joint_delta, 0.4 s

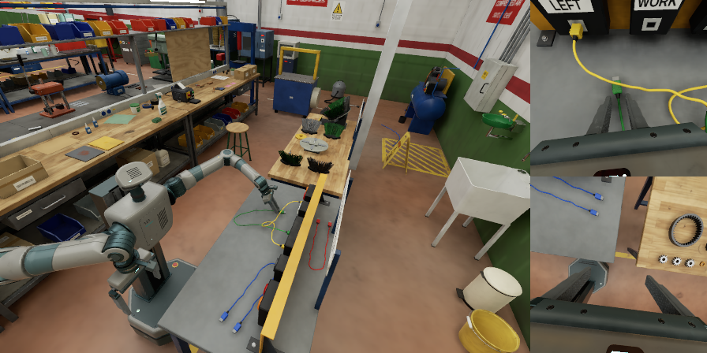R joints -11 134 35 99 -44 98 -149, 455 -381 364, 0 0 -100, 0 -100 0, 128. L joints 109 74 -114 102 73 -60 44, 655 550 22, 49 10 -87, 19 -98 0, 32. Torso joints 619. Base. Camera 978 -636 1210, -27 76 -59, 93 37 5

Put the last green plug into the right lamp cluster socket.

R500499500502499499501500 L496463485440523528477500 T501 B500500500
